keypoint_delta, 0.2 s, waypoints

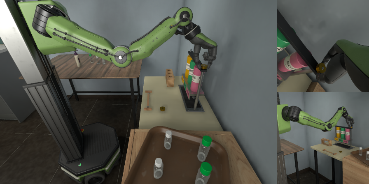R 277 252 577, 2 94 -33, 100 1 8, 13, tips 15 28 125, 15 67 126, 6 44 74, -10 40 66. Base. Camera 1292, -3 55 84, 100 6 0

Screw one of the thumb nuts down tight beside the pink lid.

R504497490504506523479506516t504538483i508461481m500500497r500500497 B500500500
